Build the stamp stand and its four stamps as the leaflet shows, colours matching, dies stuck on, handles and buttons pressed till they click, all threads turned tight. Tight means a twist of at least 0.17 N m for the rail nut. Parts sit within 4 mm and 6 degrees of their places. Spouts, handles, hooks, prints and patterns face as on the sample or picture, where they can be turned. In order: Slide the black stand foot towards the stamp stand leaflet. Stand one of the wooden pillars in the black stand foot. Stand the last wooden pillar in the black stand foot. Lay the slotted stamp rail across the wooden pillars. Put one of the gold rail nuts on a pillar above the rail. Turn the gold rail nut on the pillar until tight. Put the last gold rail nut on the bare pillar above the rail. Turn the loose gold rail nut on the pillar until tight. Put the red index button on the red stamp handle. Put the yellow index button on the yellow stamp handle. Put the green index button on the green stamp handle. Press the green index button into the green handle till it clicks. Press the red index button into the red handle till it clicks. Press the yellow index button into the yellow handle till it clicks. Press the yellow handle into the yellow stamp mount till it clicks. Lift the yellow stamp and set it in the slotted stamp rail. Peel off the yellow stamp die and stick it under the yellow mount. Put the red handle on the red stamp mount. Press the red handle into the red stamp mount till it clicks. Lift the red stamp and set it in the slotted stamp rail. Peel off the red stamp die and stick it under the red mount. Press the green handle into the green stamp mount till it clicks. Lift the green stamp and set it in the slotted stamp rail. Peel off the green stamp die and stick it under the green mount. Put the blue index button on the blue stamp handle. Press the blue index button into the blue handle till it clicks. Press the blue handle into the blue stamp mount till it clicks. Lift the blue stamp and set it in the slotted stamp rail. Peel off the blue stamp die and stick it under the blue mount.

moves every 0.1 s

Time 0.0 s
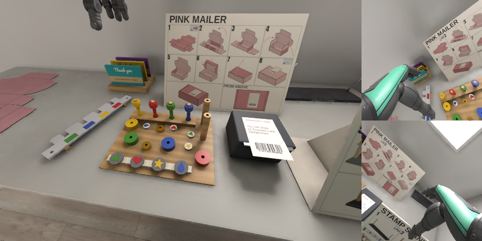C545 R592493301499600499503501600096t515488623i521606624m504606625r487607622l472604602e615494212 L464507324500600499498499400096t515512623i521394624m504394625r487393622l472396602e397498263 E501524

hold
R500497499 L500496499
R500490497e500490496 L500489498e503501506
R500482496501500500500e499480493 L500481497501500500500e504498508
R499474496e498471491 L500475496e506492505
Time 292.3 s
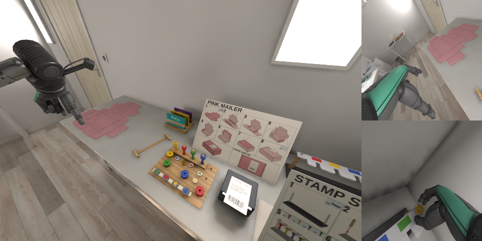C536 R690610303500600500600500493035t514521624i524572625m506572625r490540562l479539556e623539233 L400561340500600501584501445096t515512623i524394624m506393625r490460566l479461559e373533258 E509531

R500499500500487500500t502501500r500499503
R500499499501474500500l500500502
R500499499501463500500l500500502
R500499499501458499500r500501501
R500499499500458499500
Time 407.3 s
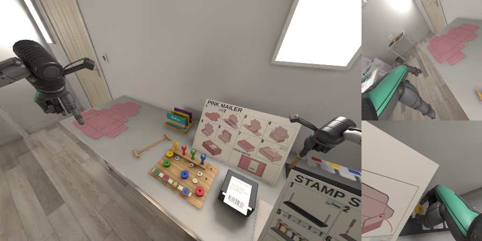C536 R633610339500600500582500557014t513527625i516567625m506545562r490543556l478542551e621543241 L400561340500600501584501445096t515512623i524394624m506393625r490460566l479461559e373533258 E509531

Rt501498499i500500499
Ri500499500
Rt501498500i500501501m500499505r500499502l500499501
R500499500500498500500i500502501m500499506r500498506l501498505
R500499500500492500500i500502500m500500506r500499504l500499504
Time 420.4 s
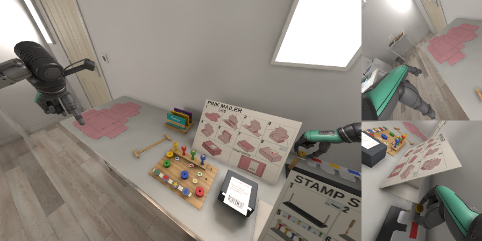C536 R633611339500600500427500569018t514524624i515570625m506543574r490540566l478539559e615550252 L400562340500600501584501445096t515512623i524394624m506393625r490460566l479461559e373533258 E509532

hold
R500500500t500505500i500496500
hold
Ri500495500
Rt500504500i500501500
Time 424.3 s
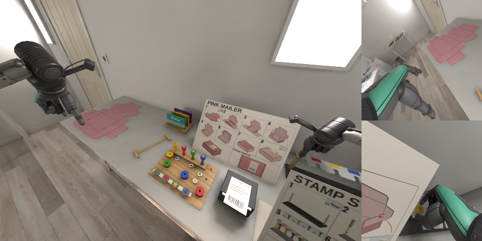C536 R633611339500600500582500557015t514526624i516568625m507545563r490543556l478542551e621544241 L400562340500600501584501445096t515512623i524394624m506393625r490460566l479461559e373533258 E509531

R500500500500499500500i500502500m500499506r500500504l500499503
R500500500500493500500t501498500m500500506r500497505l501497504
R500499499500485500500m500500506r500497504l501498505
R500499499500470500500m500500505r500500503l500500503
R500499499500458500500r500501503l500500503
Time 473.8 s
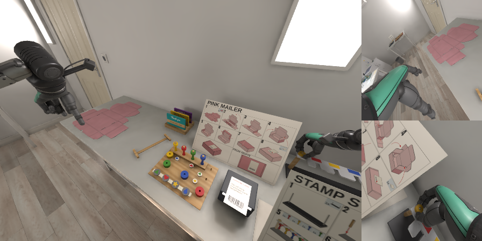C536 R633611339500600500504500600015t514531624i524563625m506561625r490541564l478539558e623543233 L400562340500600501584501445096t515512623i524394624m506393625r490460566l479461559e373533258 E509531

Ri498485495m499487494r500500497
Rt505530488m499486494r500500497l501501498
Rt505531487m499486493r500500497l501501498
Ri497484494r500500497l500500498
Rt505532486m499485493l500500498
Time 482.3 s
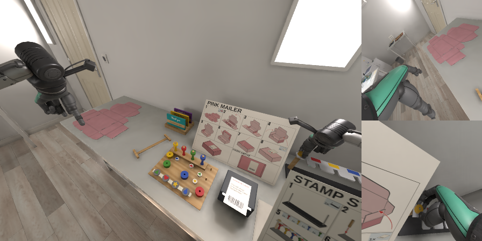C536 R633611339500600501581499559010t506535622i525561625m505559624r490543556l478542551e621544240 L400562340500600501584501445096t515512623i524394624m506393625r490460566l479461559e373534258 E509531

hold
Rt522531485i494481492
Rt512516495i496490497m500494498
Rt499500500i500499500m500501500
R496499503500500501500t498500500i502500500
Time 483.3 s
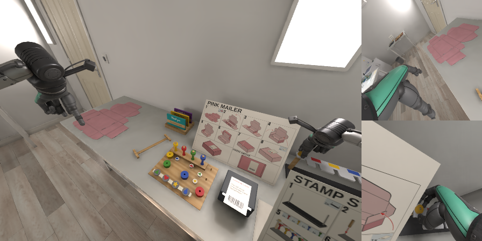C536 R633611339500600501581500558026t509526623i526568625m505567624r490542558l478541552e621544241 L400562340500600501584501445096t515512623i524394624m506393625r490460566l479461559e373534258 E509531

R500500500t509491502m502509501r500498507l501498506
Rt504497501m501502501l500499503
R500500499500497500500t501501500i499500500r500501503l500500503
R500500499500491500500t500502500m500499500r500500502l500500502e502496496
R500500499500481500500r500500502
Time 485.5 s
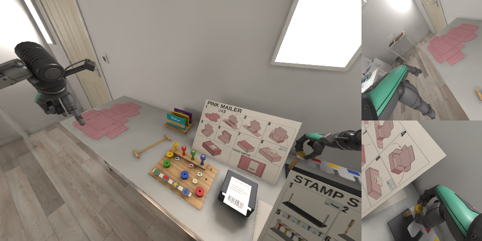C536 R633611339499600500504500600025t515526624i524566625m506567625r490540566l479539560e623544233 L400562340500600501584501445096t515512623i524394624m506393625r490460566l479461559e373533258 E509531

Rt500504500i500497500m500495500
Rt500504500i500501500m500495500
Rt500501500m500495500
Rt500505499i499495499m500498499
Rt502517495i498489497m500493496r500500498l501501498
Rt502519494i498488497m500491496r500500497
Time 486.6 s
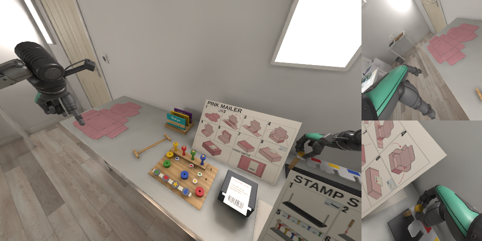C536 R633611339499600500504500600015t515532624i524564626m506561625r490540560l479539555e623544233 L400562340500600501584501445096t515512623i524394624m506393625r490460566l479461559e373533258 E509531

R500500500499507500500t503525490m500488494l500500498
R500500500500514500500i498485495r500501497l500501498
R500499500500517500500t503526489l500501498
R499499500500518500500t504527489
R499500500500518500500t506527489i497485495m499487494r499501499l500501499
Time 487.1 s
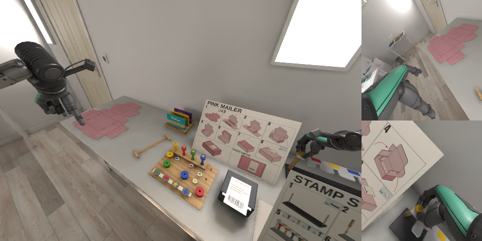C536 R633611339500600500530500595014t511532623i524562625m506561625r490541557l479541552e623543233 L400562340500600501584501445096t515512623i524394624m506393625r490460566l479461559e373534258 E509531

R500500500500518500500t507524491i497487496m500489495l500501499
R500499500500518500500t508521492i498489496m500490495r500501499e499497505
R500499500500518500500t509525490i497488495m500488494r500502499
R499499500500518500500t511528488i497486494m499486493
R499499500500518500500t512531486i497485494m499484492
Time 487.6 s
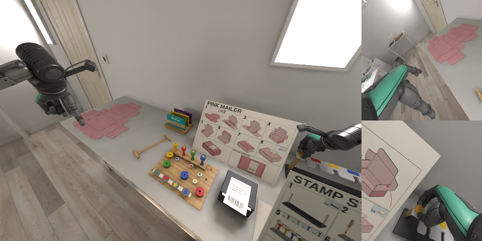C536 R633612339500600500558500581013t509533623i524561625m507561625r490543556l478541551e622543235 L400562340500600501584501445096t515512623i524394624m506393625r490460566l479461559e373534258 E509531

R499499500500518501500
R499499501500518501500t514530486
R499499501499518500500t515530486
R499499501499517500500t517530486
R499499501500512500500
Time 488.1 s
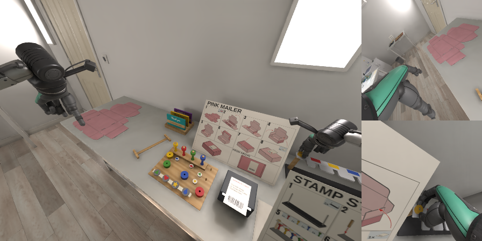C536 R633612339500600500580500560011t505534622i525560624m508561624r490543556l478541551e621544240 L400562340500600501584501445096t515512623i524394624m506393625r490460566l479461559e373534258 E509531

R499499500t521530486m497483491
hold
Rt523530486i496485494m498484492
Rt517523491i496488496m500491496
Rt502508498i499495499m501505503
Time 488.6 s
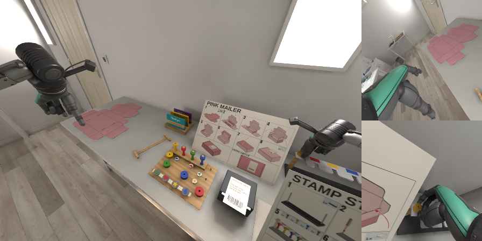C536 R633612339500600501582499558005t511536622i524563625m505547618r490543556l478541551e621544241 L400562341500600501584501445096t515512623i524394624m506393625r490460566l479461559e373534259 E509531

Rt495498500i501498500m501512506
Ri501499499m500513505
Rt497497500i500500499m500513505
Rt499497500i500501499m500512505
R497501504500499501500t501493500i500504499m501517505r500499501l500499501
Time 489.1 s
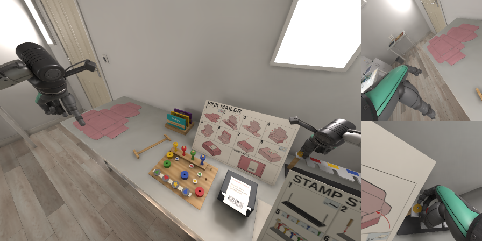C536 R634611339500600500582499557012t506532622i525565625m505552619r490543556l478541551e621544241 L400562341500600501584501445096t515512623i524394624m506393625r490460566l479461559e373534259 E509531

Rt505490501i499509500m501524507r500499502l501498503
Rt506492502m502527507r500498506l501498505
Rt506495501i499503500m501514503r500499504
R500501500500499500500t504498501i499499501m500499500r500497504
R500500499500494500500m500494499r500498503l500500502
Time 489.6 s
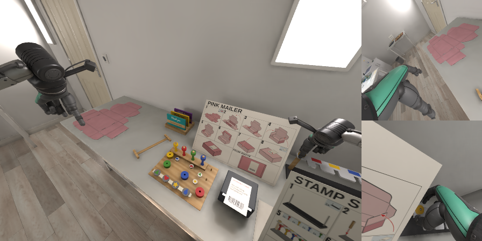C536 R633612339500600500581500559036t514522624i524572625m506575626r490540562l479539556e621544240 L400562340500600500584501445096t515512623i524394624m506393625r490460566l479461559e373534258 E509532

R500499499500486500500i500499500r500499503
R500499499500474500500t501500500l500500502
R500499499500463500500r500500502
R500500500500459500500r500501502l500500502
R501500500500459500500
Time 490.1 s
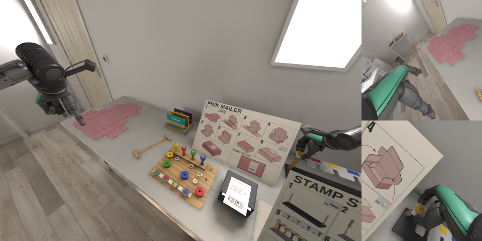C536 R633612339499600499537501593034t515522624i524571625m507572625r490540566l478539559e623543234 L400562340500600501584501445096t515512623i524394624m506393625r490460566l479461559e373534258 E509531

R502499500501465499500e501497496
R501498500502473500500
R501499500501485500500
R500500500500494500500
hold
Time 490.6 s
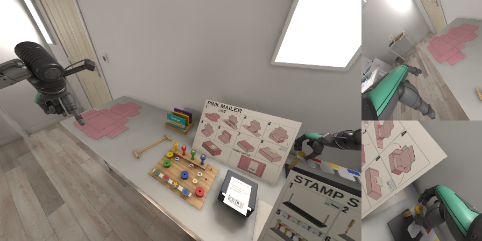C536 R633611339500600500504500600034t515522624i524571625m507572625r490540566l478539560e623543234 L400562340500600501584501445096t515512623i524394624m506393625r490460566l479461559e373534258 E509531

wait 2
R500500499
Rt500502500i500498500m500498500
Rt500505500i500496500m500495500
Ri500496500
Rt500504500i500496500m500495500
Rt500504500i500496500m500495500
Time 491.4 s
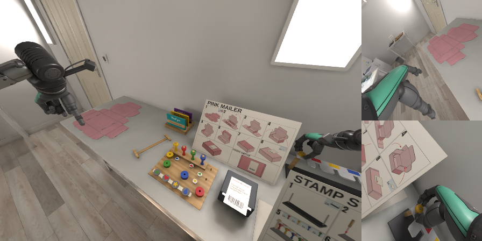C536 R633611339500600500504500600025t515527624i524567625m507567625r490540566l478539560e623543234 L400562340500600501584501445096t515512623i524394624m506393625r490460566l479461559e373534258 E509531

Rt500504500i500496500m500495500
Rt500504500i500496500m500495500
Rt500500499i499500500m500499500
Rt501512496i499495498m499494497r500500499l501500499
Rt502525491i498488496m499488495r500500497l501500497
Rt504533486i498484494m499484492
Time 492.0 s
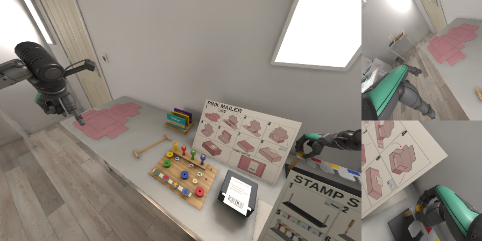C536 R633611339500600500504500600016t515532624i524563625m506562625r490540564l479539558e623543234 L400562340500600501584501445096t515512623i524394624m506393625r490460566l479461559e373534258 E509531

Rr500500497l501500497
Ri497484494r500500497
Rr500500497l501500498
Rt503531486m500484492r500500497l500500498
Rt503528488i498485495m500486493r500500497l500500498
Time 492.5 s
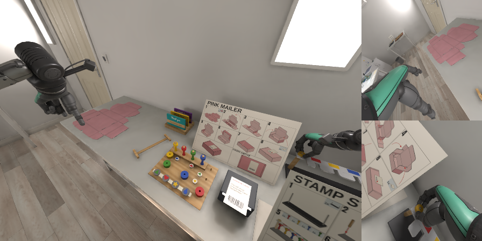C536 R633611339500600500504500600015t515532624i524563625m506562625r490540560l479539554e623543234 L400562340500600501584501445096t515512623i524394624m506393625r490460566l479461559e373534258 E509531

Rt502522492i498489496m500489495l500500498
Rr500501498l500501498
R499499501
Rr499501499
hold
Rt502526490i498487496m499488495r500501499l500501499
Rt502529488i498485495m499486494
R500499501500504500500t503532486i497484495m500485493r500501499l500501499
R500499501500510500500r499501499
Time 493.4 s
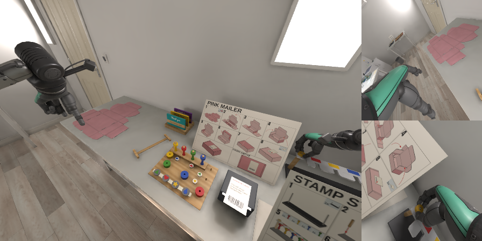C536 R633611339500600500506500600015t515532624i524562625m506561625r490542556l478541551e623543234 L400562340500600501584501445096t515512623i524394624m506393625r490460566l479461559e373534258 E509531

R499499500500515500500r499501499
R499499500500518501500i497485494
R499500501500519501500
R500500501500518500500
R500500500500518500500t509532485m498484492r500501500
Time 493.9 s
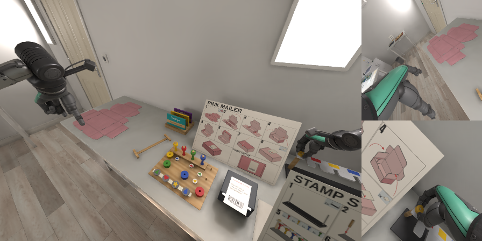C536 R633611339500600500536500593014t510532623i524561625m507562625r490542556l478542551e623543234 L400562340500600501584501445096t515512623i524394624m506393625r490460566l479461559e373534258 E509531

R500499500500518500500
R501499500500518500500t513532486
R501499501500518500500
R500499501500518501500
R500499501499518500500t516532486e497498512
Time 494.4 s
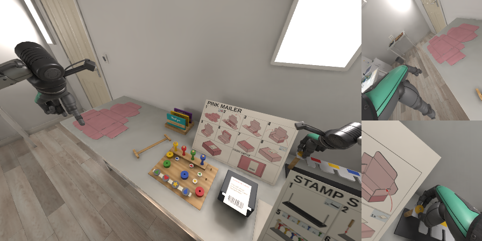C536 R633611339500600501563500577012t507533623i524560624m505561625r490543556l478542551e622543236 L400562340500600501584501445096t515512623i524394624m506393625r490460566l479461559e373534258 E509531

R499499501499518500500
R499499501500519500500t518532486
R499499501500515500500i496485494
hold
Rt521531485
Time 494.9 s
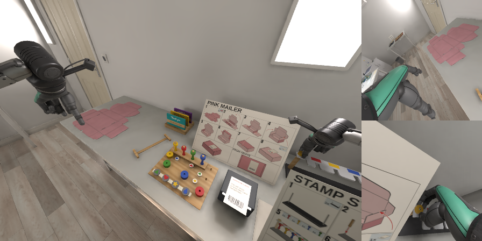C536 R633611339500600501581499559011t505534622i524561625m505559624r490543556l478542551e621543241 L400562340500600501584501445096t515512623i524394624m506393625r490460566l479461559e373533258 E509531

hold
Rt523531485i497484494
Rt513517495i498491497m500493497
R496499504t497500500i500499500m500503501
R496499505500500501500t495499499i500499499m500508503
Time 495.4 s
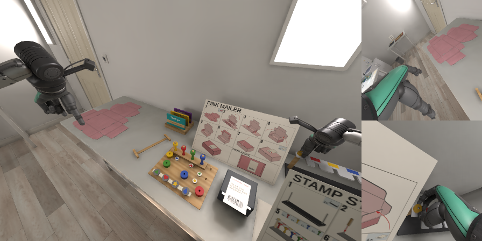C536 R633611339500600500581499558010t507533623i523563625m505554622r490543556l478542551e621543241 L400561340500600501584501445096t515512623i524394624m506393625r490460566l479461559e373534259 E509531

Rt497498500i500500499m500508503
Rt499498500i500501500m500506502
Rt501497500i500502500m500504500
Rt506490501i500509501m500510501r500498503l500499503
Rt511489501i500507500m501512500r500497504
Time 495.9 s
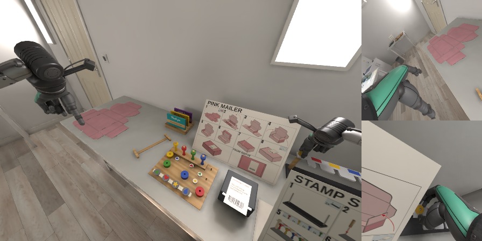C536 R633611340500600500581500558028t507525623i523569625m505568625r490542558l478541552e621543241 L400562340500600501584501445096t515512623i524394624m506393625r490460566l479461559e373533258 E509531

Rt509492501m501507501r500498507l501498506
Rt505498501i500501500m501501500l500499504
R500500500500497500500t502501500r500499503l500500503
R500500500500491500500t501502500r500500502l500500502
R500500499500480500500r500500502
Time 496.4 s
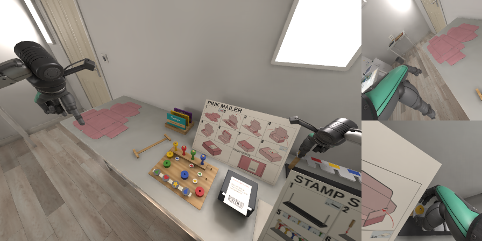C536 R633611340500600500576500565035t515522624i524571625m506572625r490540564l478540558e621543240 L400562340500600501584501445096t515512623i524394624m506393625r490460566l479461559e373533258 E509531

R500500499500468500500
R500500499500460500500r500500501l501500501
R501500499500459500500r500500501
R501499500501462500500
R501498500502469500500
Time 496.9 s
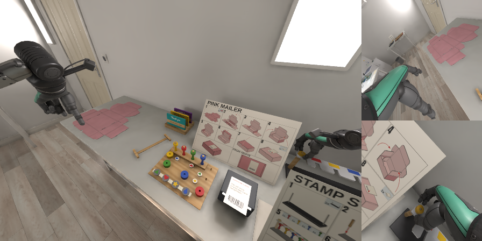C536 R632611340499600499518501598034t515522624i524571625m506572625r490540566l479539559e623543234 L400562340500600501584501445096t515512623i524394624m506393625r490460566l479461559e373533258 E509531

R501499500501478500500
hold
R500500500500497500500
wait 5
R500500499
hold
hold
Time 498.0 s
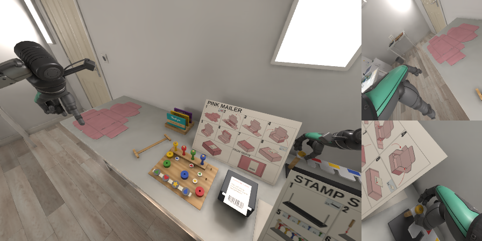C536 R633611339499600500504500600034t515522624i524571625m506572625r490540566l479539559e623543234 L400562340500600501584501445096t515512623i524394624m506393625r490460566l479461559e373533258 E509531

R501500499
R501500498t500502500i500498500m500498500
R501500498t500504500i500495500m500496500
hold
Rt500503500i500495500m500496500
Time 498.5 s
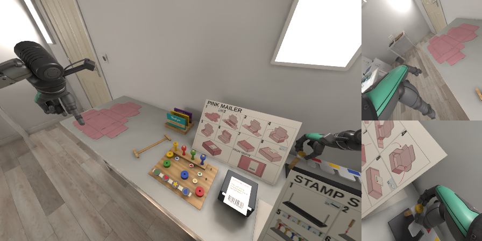C536 R633611339499600500504500600027t515526624i524567625m506568625r490540566l479539559e623543233 L400562340500600501584501445096t515512623i524394624m506393625r490460566l479461559e373533258 E509531

Rt500503500i500495500m500496500
Ri500499500m500496500
Rt500503501i500501500m500496501
Rt500503500m500496500
Rt500504500m501500500
Rt500505500
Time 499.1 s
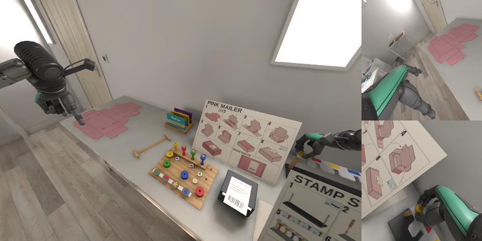C536 R633611339499600500504500600020t515530624i524567626m506564626r490540566l479539559e623543233 L400562340500600501584501445096t515512623i524394624m506393625r490460566l479461559e373533258 E509531

Rt500502500
Rt500509497i499493498m499493497r500500499
Rt501518493i499488496m499488495r500500497l500500497
Rt502523491i498486496m499486494
Ri498488496m500488495r500500497
Ri498489497r500500497l501501498
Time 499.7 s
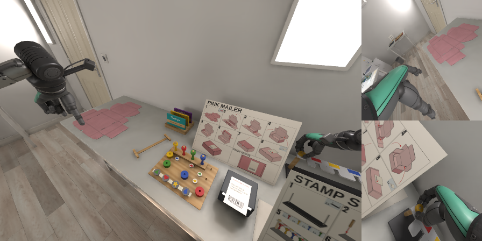C536 R633611339499600500504500600015t515533624i524564625m506562625r490540562l479540556e623543233 L400562340500600501584501445096t515512623i524394624m506393625r490460566l479461559e373533258 E509531

Rl501501498
Rr500500497l501501498
Rm499488495l500500498
Rr500501497l500500498
hold
R500499500r500501498l500501498
R500498500
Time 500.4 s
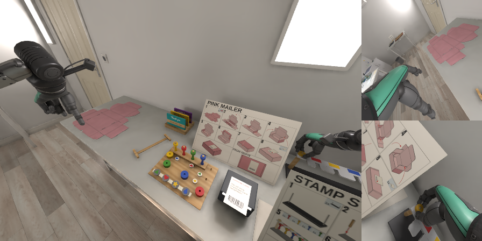C536 R633611339499600500504500600015t515533624i524564625m506562625r490541557l478541551e623543233 L400562340500600501584501445096t515512623i524394624m506393625r490460566l479461559e373533258 E509531

hold
Rr500501499
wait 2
R499499500500507500500r499502499
R499499500500514500500e501494499
R499499500500517500500
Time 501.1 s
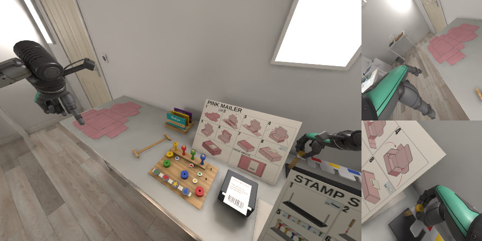C536 R633611339499600500517500599015t513533624i524564625m506562625r490543556l478542551e623542233 L400561340500600501584501445096t515512623i524394624m506393625r490460566l479461559e373533258 E509531

R500499500500518500500
R500499500500518500500
R500499500500518500500t507524491i498488496m500488495
R499499501500518500500t508527488i497487495m500486494
R499498501500518500500t510530487i497486495m499485493
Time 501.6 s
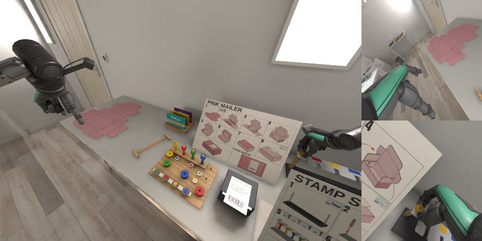C536 R633611339500600500547500588014t510533623i524562625m506562625r490543556l478542551e623541234 L400561340500600501584501445096t515512623i524394624m506393625r490460566l479461559e373533258 E509531

R499498501500518500500t511532485i497486494m499484492
R500499500500518500500i498486495m499483492
R499499501500518501500t513531485m500485493
R499499501499519501500
R499499501499519500500t516531485
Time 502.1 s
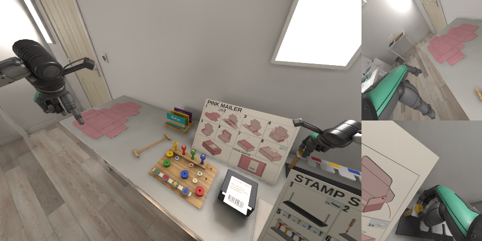C536 R633611339500600500573500568011t508535622i525562625m506560625r490543556l478542551e622542238 L400561340500600501584501445096t515512623i524394624m506393625r490460566l479461559e373533258 E509531

R499499502500517500500i496485495
R498499502500511500500
Rt519530485i495485494
R499499501
Rt521531485i496484493
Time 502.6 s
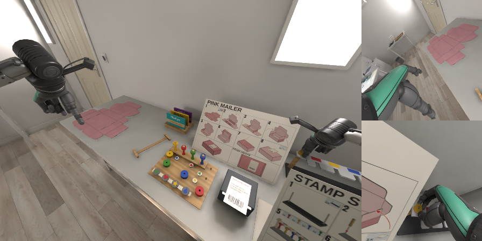C536 R633611338501600500581499558007t510536622i523563625m506554622r490543556l478542551e621542240 L400561340500600501584501445096t515512623i524394624m506393625r490460566l479461559e373533258 E509532

Rt514523490i498487495m500493496
R497498505500500501500t503508498i500495499m500504503
Rt497499500i500499500m500509505
Rt497498500i500500499m500510505
Rt499498499i500501499m501511504
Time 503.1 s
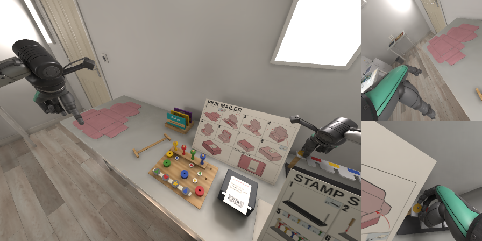C536 R634610338500600500582500557009t508534623i524565625m505550620r490543556l478542551e621542241 L400561340500600501584501445096t515512623i524394624m506393625r490460566l479461559e373533259 E509532

Rt500497500i500502500m501511504
Rt501493500i500505500m501516504r500499501l500499501
Rt504490501i500508500m501523505
Rt505491502i500505501m501527506r500498506l501498505
Rt505495502i500501501m501517504r500499504l501499504
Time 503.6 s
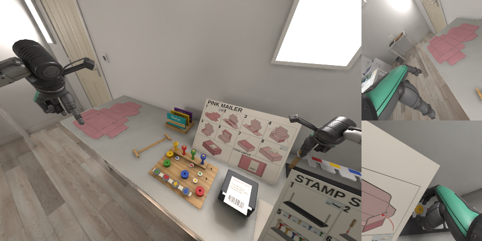C536 R633610339500600500582500558036t512523624i524573625m506576625r490541560l478540554e621542240 L400561340500600501584501445096t515512623i524394624m506393625r490460566l479461559e373533258 E509531

R499501500500498500500i500499500m500501500r500499503l501498504
R500500498500494500500m500494499r500498504l501499503
R500500498500487500500t501500500
R500500499500474500500m500497500
R500500500500463500500r500500502l500500501e505495482
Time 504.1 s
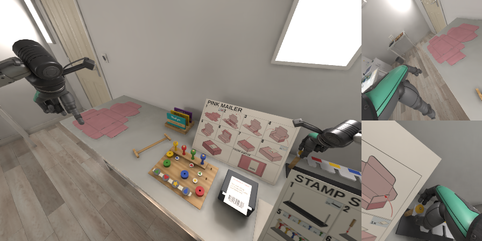C536 R633611339500600500563500578034t515522625i524571625m506572625r490539564l479538558e622542237 L400561340500600501584501445096t515512623i524394624m506393625r490460566l479461559e373533258 E509531

R500499500500458500500
R501498500500459500500r500501501l500501501
R501499500501466500500r500501501
R501499500501473500500
R500499500501484500500
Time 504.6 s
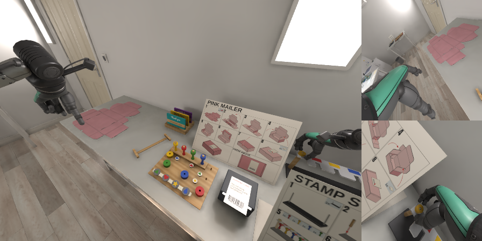C536 R633611339500600500507501600034t515522624i524571625m506572625r490540566l479539559e623542234 L400561340500600501584501445096t515512623i524394624m506393625r490460566l479461559e373533258 E509531

R500499500
hold
hold
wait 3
R500501500
hold
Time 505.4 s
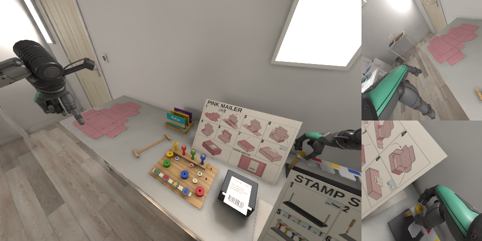C536 R633611339500600500505500600034t515522624i524571625m506572625r490540566l479539559e623542234 L400561340500600501584501445096t515512623i524394624m506393625r490460566l479461559e373533258 E509531

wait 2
R500500499
Rt500503500i500498500m500498500
Rt500505500i500496500m500495500
Rt500505500i500496500
Rt500505500i500496500m500495500
Rt500505500i500496500m500495500
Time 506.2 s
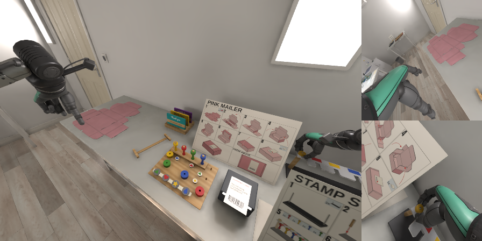C536 R633611339500600500505500600024t515528625i524567625m506566625r490540566l479539559e623542233 L400561340500600501584501445096t515512623i524394624m506393625r490460566l479461559e373533258 E509531

Rt500505500i500496500m500495500
Rt500505500i500496500m500501500
Rt501506499i499498500m500497499
Rt502519493i499492497m499490496r500500498l500500498
Rt503529487i498486495m499484493r500500497
